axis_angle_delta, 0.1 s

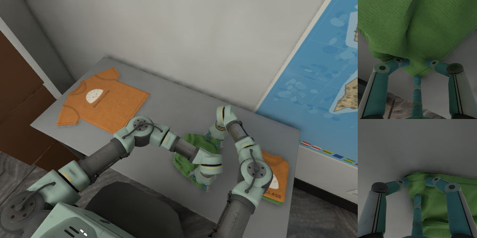R 632 -139 20, 0 0 -100, -96 28 0, 39, tips 0 -28 146, 24 14 147, -24 14 146. L 413 -155 17, 0 0 -100, 95 -32 0, 40, tips 0 28 146, 24 -14 146, -24 -14 147. Base. Camera 160 -128 888, 49 21 -85, 43 -90 3

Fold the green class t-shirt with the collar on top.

right position: 0.0 0.0 -0.4; rotation: -0.98 0.18 0.10 0.2; gripper: 4.1; thumb: 0.0 0.0 0.0; index: 0.0 0.0 0.0; middle: 0.0 0.1 0.1
left position: 0.0 0.0 -0.3; rotation: -0.26 0.96 -0.14 0.1; gripper: 4.0; thumb: 0.0 0.0 0.0; index: 0.1 -0.1 0.1; middle: 0.0 0.1 0.0
base: 0.0 0.0 0.0
